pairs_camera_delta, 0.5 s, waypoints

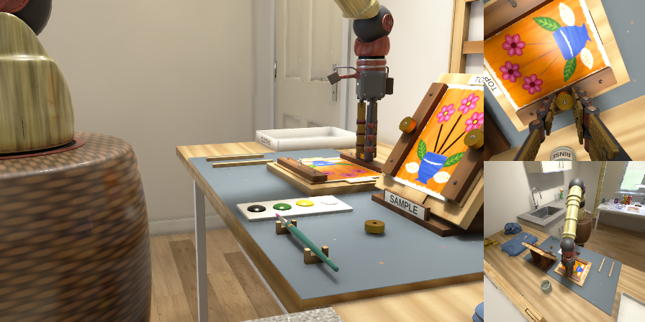R 285 -24 1047, 2 98 22, 12 -22 97, 27. Base. Camera 270, -1 -98 -21

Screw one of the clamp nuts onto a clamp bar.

position x=-1 y=+0 z=-1 rotation rx=+1.4 ry=+68.6 rz=+15.4 grip=-27 | base forward=+0 left=+0 turn_left=+0.0
